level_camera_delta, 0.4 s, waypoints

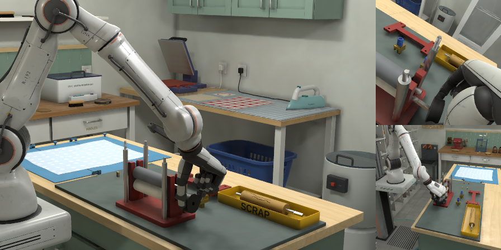R 16 564 1587, -18 98 8, 66 6 75, 30, tips 21 32 176, 21 103 178, 9 64 89, -15 61 79, -31 60 72. Base. Camera 660, 0 21 98, 100 -1 0

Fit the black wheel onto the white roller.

R495500504501499500485t502526493i503472493m500499500r500500500l501500500
